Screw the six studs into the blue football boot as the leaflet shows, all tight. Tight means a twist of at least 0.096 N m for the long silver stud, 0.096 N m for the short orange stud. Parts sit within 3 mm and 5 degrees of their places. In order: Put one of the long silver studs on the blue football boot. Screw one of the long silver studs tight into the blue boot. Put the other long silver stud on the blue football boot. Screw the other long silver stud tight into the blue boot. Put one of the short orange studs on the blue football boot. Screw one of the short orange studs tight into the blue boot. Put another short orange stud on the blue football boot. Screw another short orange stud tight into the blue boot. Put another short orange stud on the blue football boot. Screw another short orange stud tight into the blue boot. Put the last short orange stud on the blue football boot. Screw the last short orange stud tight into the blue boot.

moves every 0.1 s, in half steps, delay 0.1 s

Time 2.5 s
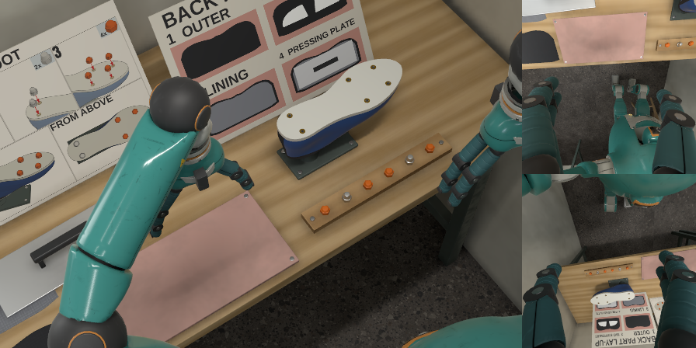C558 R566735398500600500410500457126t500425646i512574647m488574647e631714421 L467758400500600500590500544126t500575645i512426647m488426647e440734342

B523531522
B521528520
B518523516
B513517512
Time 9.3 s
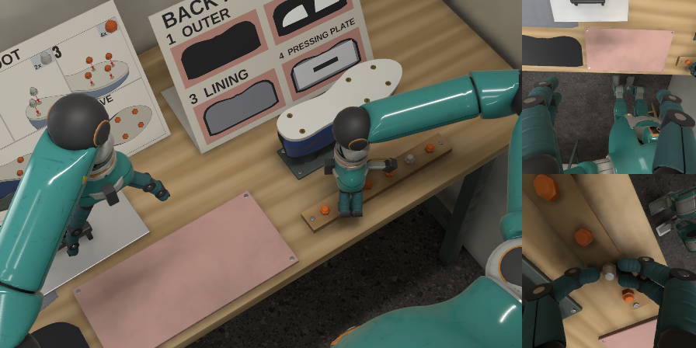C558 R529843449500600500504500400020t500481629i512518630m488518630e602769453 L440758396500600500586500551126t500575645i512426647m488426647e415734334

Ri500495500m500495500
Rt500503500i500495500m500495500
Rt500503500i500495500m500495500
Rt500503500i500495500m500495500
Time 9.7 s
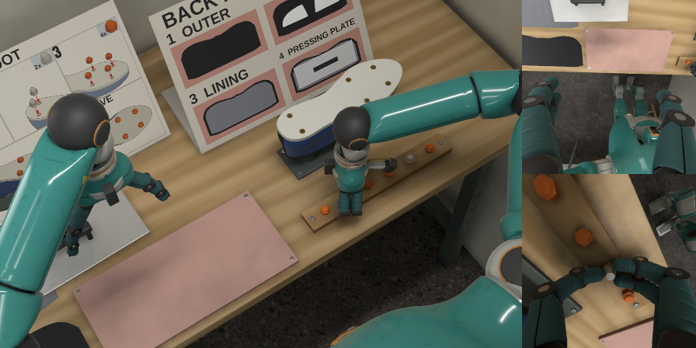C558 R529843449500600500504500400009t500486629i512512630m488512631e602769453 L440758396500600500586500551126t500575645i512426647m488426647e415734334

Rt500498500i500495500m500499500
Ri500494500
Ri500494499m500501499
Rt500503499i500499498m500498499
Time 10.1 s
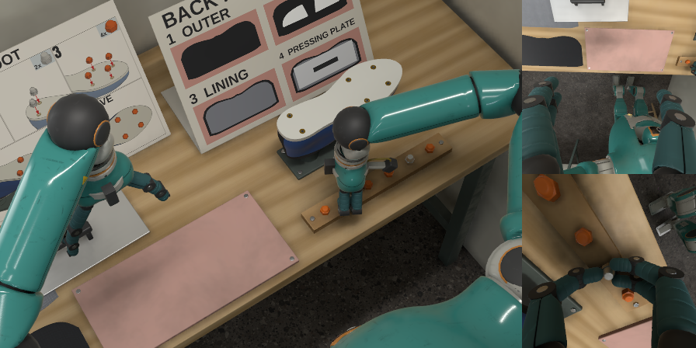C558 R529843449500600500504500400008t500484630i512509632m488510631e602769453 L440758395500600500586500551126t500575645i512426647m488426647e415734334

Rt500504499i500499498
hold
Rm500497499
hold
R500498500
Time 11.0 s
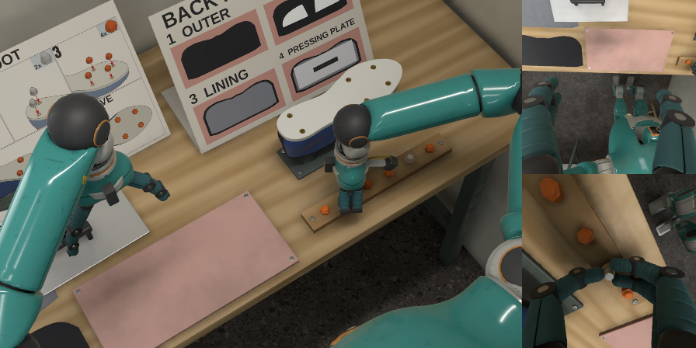C558 R529841449500600500504500400007t500485630i512509631m488511631e603768453 L440758396500600500586500551126t500575645i512426647m488426647e415734334

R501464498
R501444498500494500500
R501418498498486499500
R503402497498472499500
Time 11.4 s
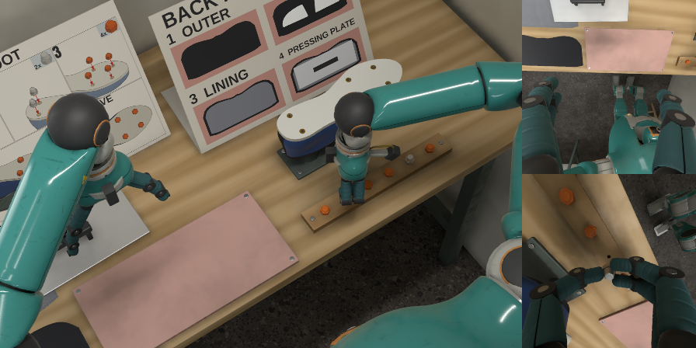C558 R529830449500600500507500400007t500485630i512509631m488511631e604764452 L440758396500600500586500551126t500575645i512426647m488426647e415734334

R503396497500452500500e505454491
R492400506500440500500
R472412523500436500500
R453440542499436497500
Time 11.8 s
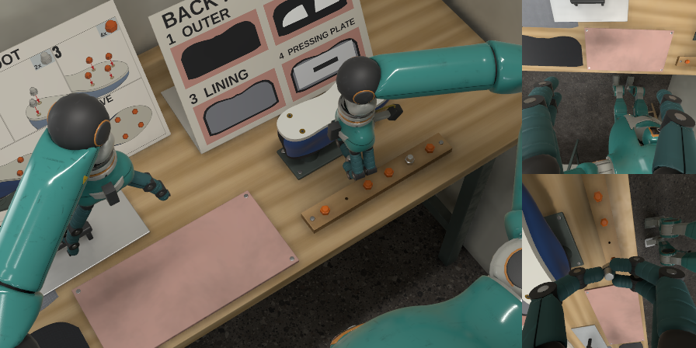C558 R528808450500600500542500409006t500486629i512509631m488510631e604755451 L440757395500600500586500551126t500575645i512426647m488426647e415733334

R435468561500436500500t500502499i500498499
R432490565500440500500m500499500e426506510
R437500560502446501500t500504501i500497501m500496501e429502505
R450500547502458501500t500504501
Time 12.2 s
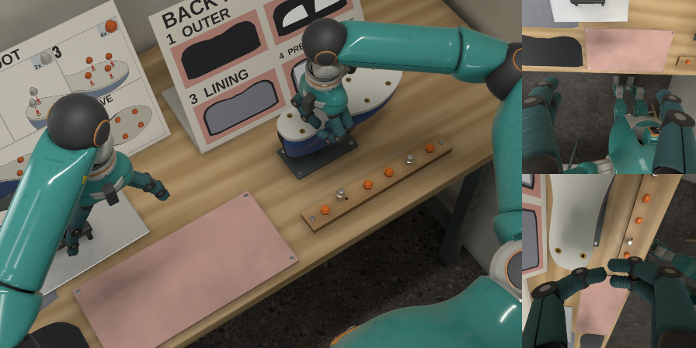C558 R515802462501600499578499438001t500489628i512507630m488508630e590755453 L440758396500600500586500551126t500575645i512426647m488426647e415734334

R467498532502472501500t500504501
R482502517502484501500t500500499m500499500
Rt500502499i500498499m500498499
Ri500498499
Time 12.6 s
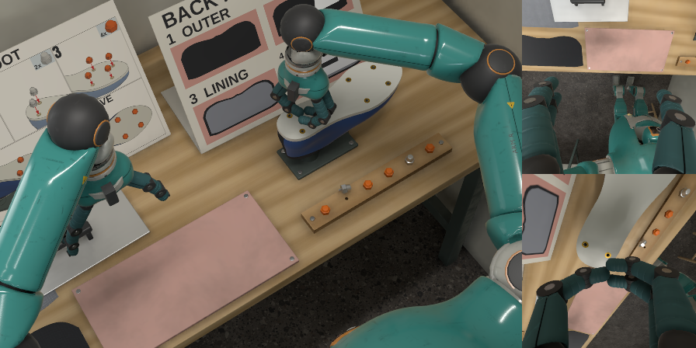C558 R508802468501600499588499453000t500492629i512505631m488505631e581755453 L440757396500600500586500551126t500575645i512426647m488426647e415734334

Ri500498499
R500500500500500500500t500501501i500498500m500498500
Ri500503502m500503502
Rt500497503
Rt500496503i500503502m500503502
Ri500503502m500503502
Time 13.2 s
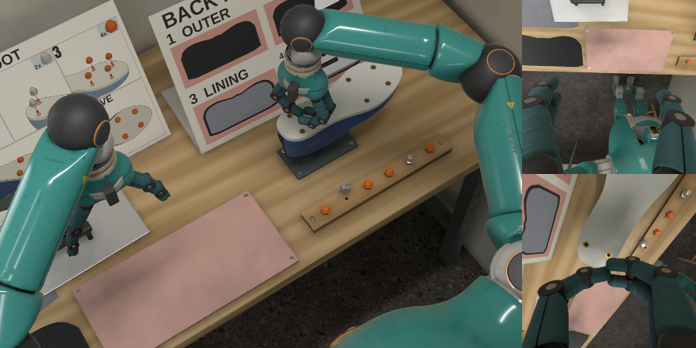C558 R508802468501600500589499453000t500493630i512505632m488505632e581756453 L440758396500600500586500551126t500575645i512426647m488426647e415734334

Rt500497503i500503502m500503502
hold
Rt500498502i500503501m500503501
Rt500498502i500503501m500503501
Rt500498502i500503501m500502501
Ri500503501
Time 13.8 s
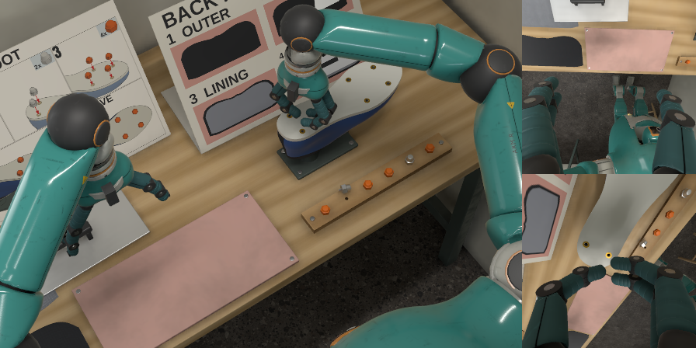C558 R508802468500600500588499453005t500487635i512510634m488510634e581756453 L440758396500600500586500551126t500575645i512426647m488426647e415734334

Rt500499501i500503501m500501501
Ri500503501
R503500499i500503501m500501501
R511500491500504500500i500503501
R523500480502508501500i500503501m500501501
R545500464502514501500i500503501
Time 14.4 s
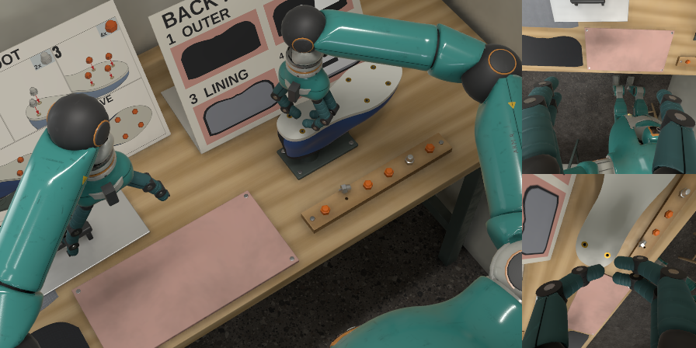C558 R509802467500600500588499452010t500486637i512515636m488512636e582755453 L440758396500600500586500551126t500575645i512426647m488426647e415734334

R563500451500518500500i500503501m500501501
R572502443498520499500
R567510445498522499500i500502501m500501501e575494488
R557534459498522499500e562498488
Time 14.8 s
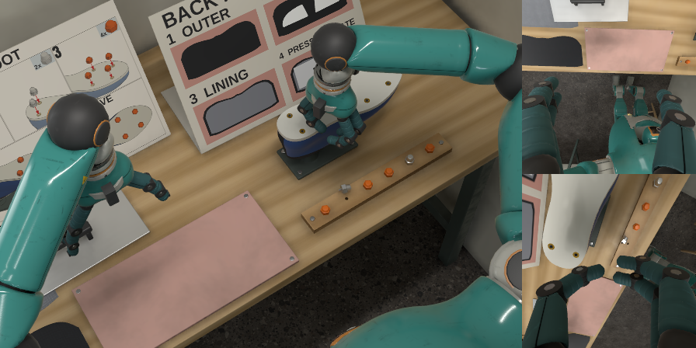C558 R519802459500600501583500444012t500486637i512518637m488512637e596755452 L440758396501600500586499551126t500575645i512426647m488426647e415734334

R543558476498522499500i500501501m500501501
R520576496498522499500
R503584511498522499500m500501501
R493578515500518500500i500501501
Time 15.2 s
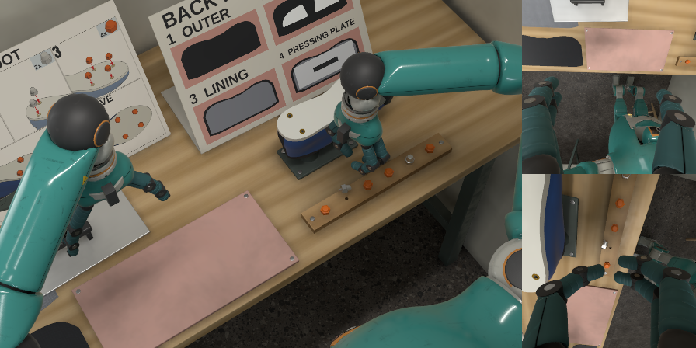C558 R531814452500600500571500429013t500486637i512519638m488513638e606757451 L440757395500600500586500551126t500575645i512426647m488426647e415734334

R492566512500516500500t500499501m500501501
R495544509500512500500
R498526506t500499502i500501501m500501501
R499512504500502500500t500499502
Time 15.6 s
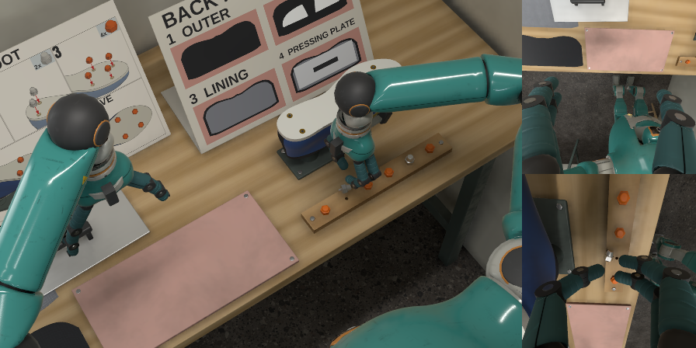C558 R529828455500600500561500421015t500485638i512520639m488514639e604764452 L440758396500600500586500551126t500575645i512426647m488426647e415734334

Rm500501501
Rt500499502i500501501
Rt500499502m500501501
Rt500498502m500501501
Rt500498502i500501501
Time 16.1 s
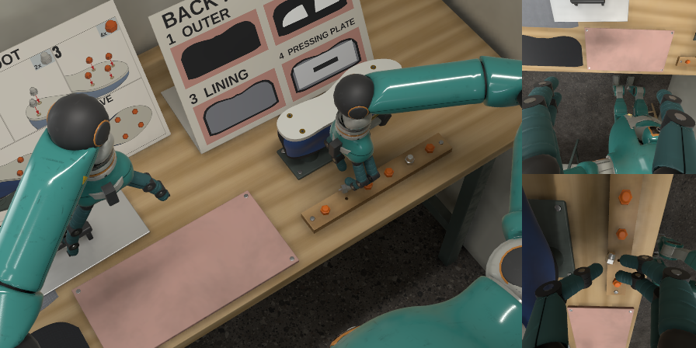C558 R529829455500600500561500420018t500483641i512522640m488516640e604765452 L440758396500600500586500551126t500575645i512426647m488426647e415734334

Rt500497502m500501501
hold
Rt500497502i500501501m500501501
Rm500501501
Rt500497501m500501501
Rt500498501i500501501m500501501
Rm500501501
Ri500501501m500501501
Ri500501501m500501501
Ri500501501m500501501
Ri500501501m500501501
Ri500501501m500501501
Ri500501501m500501501
Ri500502501m500501501
Rm500501501
Ri500502501m500502501
R500504500i500502501m500502501
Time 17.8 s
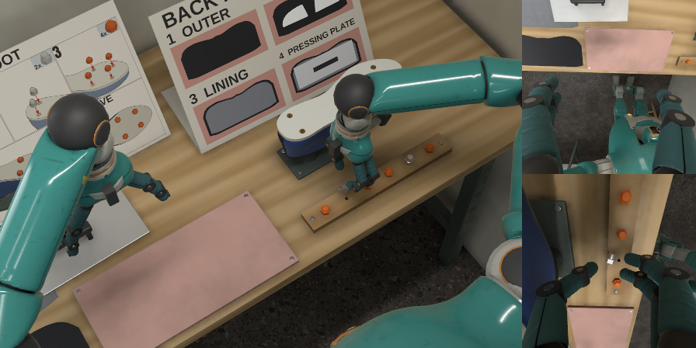C558 R529829455500600500561500420032t500476645i512528645m488522645e604765452 L440758396500600500586500551126t500575645i512426647m488426647e415734334

R499514497m500502501
R499526496i500502501
R501530496
R503530499
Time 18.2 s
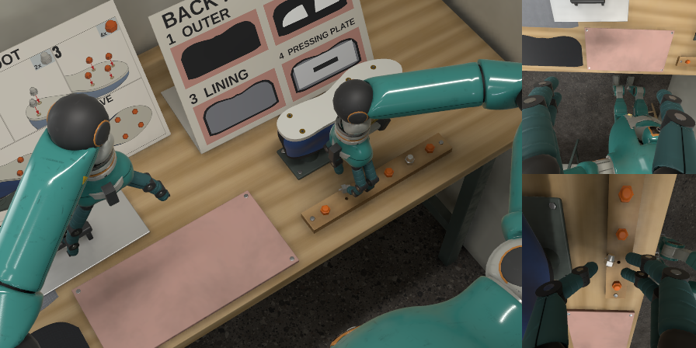C558 R529833454500600500561500421034t500476645i512530646m488524646e604766452 L440758396500600500586500551126t500575645i512426647m488426647e415734334

R500524500e497506501
R499518502502502501500e496500501
R500512500
R500508500
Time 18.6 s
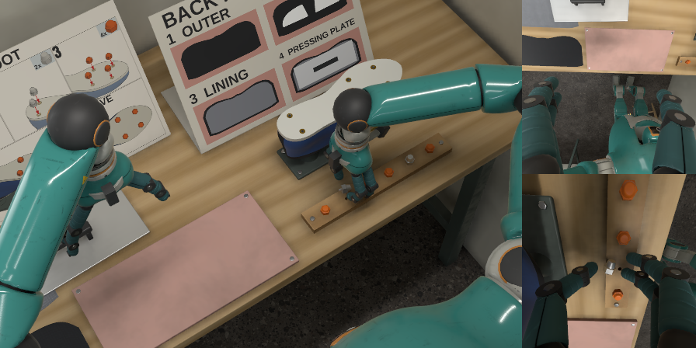C558 R529838454500600500560500420034t500476645i512531647m488524646e604768453 L440758396500600500586500551126t500575645i512426647m488426647e415734334

R500508500
hold
R500502500
hold
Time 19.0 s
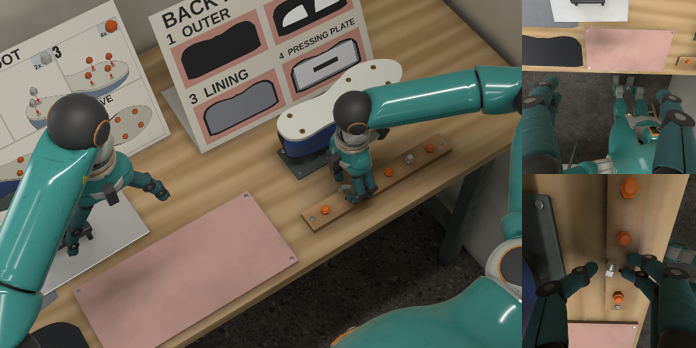C558 R529839454500600500560500420034t500476645i512531647m488524646e603768453 L440758396500600500586500551126t500575645i512426647m488426647e415734334

hold
Rt500501500m500499500
Rt500503501m500498501
hold
Rt500503501m500498501
Rt500504500m500497500
Rt500504500m500497500
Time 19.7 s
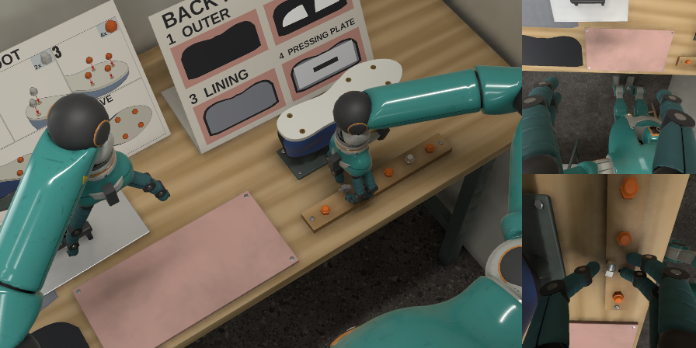C558 R529839454500600500560500420030t500479646i512531647m488522647e603768453 L440758396500600500586500551126t500575645i512426647m488426647e415734334

Rt500504499m500496499
Rt500505499
Rm500497499
Rt500504500m500497500
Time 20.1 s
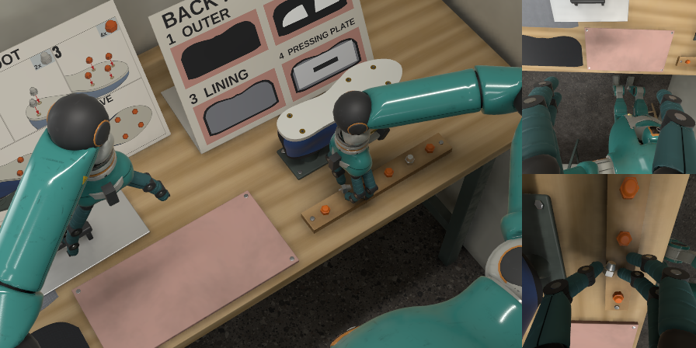C558 R529839454500600500560500420023t500484646i512531647m488518647e603768453 L440758396500600500586500551126t500575645i512426647m488426647e415734334

Rt500504499
hold
Rt500504499m500497500
hold
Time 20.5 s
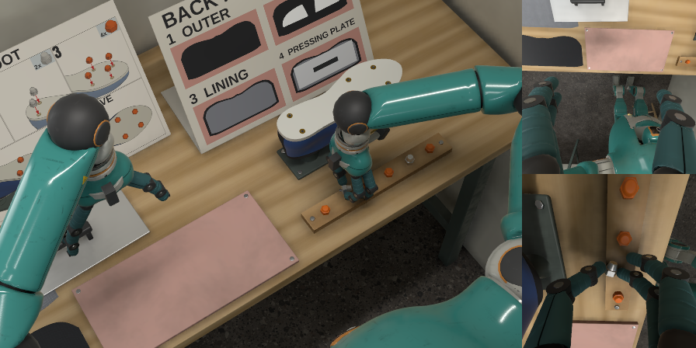C558 R529839454500600500560500420020t500487646i512531647m488518647e603768453 L440758396500600500586500551126t500575645i512426647m488426647e415734334

Rt500503500
Rt500503500
R500500500t500504500
R500496500
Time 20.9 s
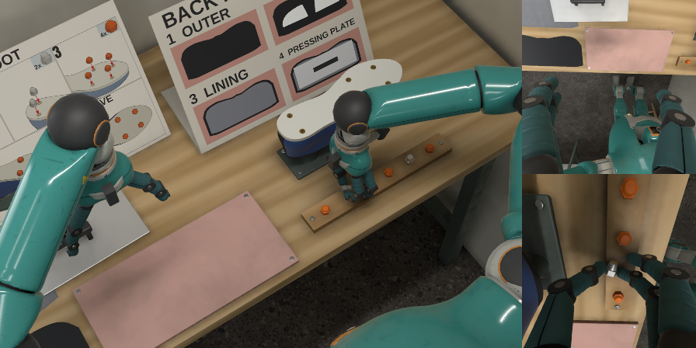C558 R529839454500600500560500420019t500488646i512531647m488518648e603768453 L440758396500600500586500551126t500575645i512426647m488426647e415734334

R500494500
R500492500
R500488500t500505498
R500482500
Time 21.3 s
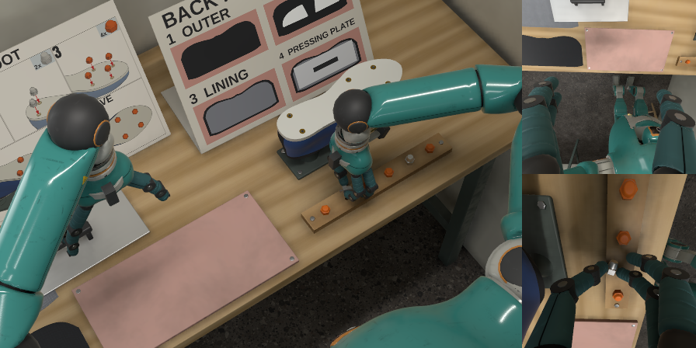C558 R529838454500600500560500420016t500490646i512531647m488517648e604768453 L440758396500600500586500551126t500575645i512426647m488426647e415734334

R500478500t500503498
R500474500
R500470500
R500470500
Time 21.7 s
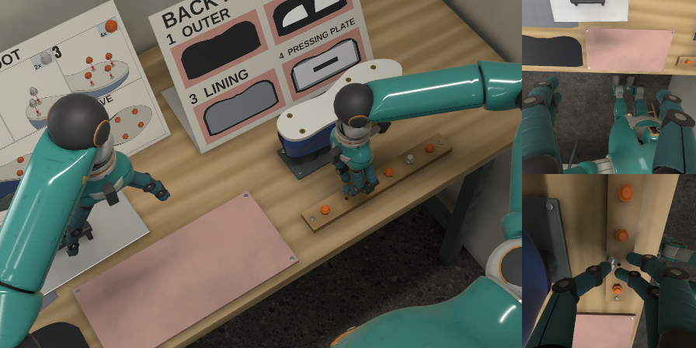C558 R529833454500600500560500420011t500495644i512531647m488515647e604766452 L440758396500600500586500551126t500575645i512426647m488426647e415734334

R500482500
hold
hold
Rt500497500m500502500
Rt500498500
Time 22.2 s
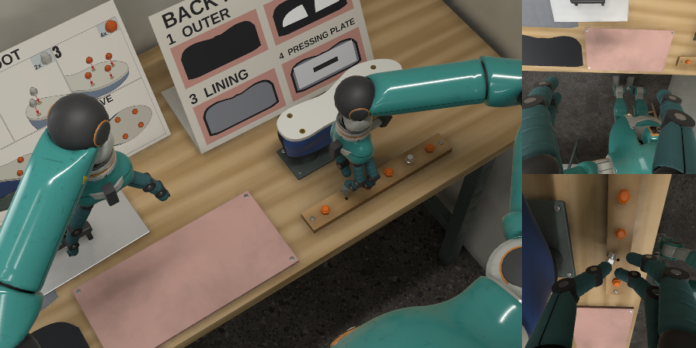C558 R529829455500600500560500420010t500495644i512531647m488515647e604764452 L440758396500600500586500551126t500575645i512426647m488426647e415734334

Rt500498500
Rt500498500m500502500
Rt500498500
Rt500497500m500502500
Rt500497500
Rt500497500m500502499
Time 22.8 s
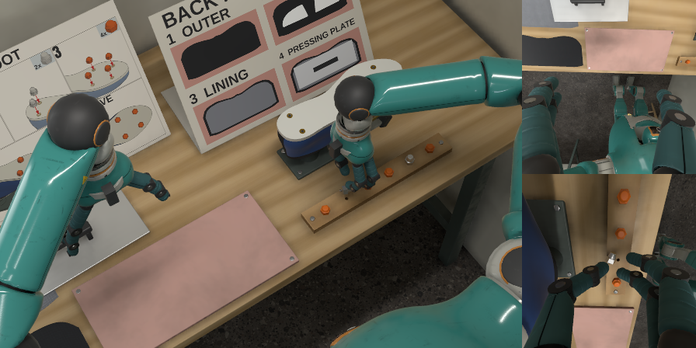C558 R529829455500600500560500420016t500491644i512531647m488518647e604764452 L440758396500600500586500551126t500575645i512426647m488426647e415734334

Rt500496501
Rt500496501m500502500
Rt500496501m500503500
Rt500496500m500503500
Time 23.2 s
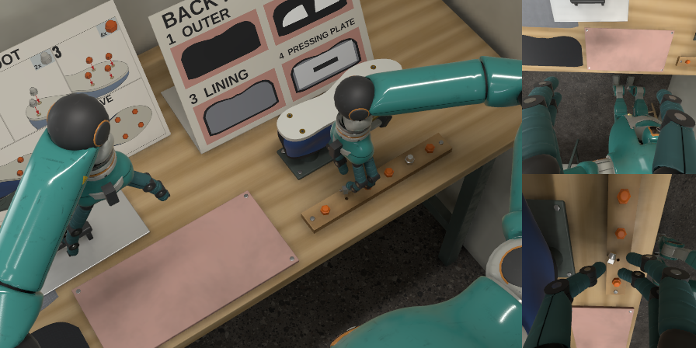C558 R529829454500600500560500420021t500487644i512531647m488520646e604764452 L440758396500600500586500551126t500575645i512426647m488426647e415734334

R500500500498500499500t500496500m500503500
R499506502489506496500t500496500m500503500
R499514504480510496500t500495501
R499520502484508497500t500495501
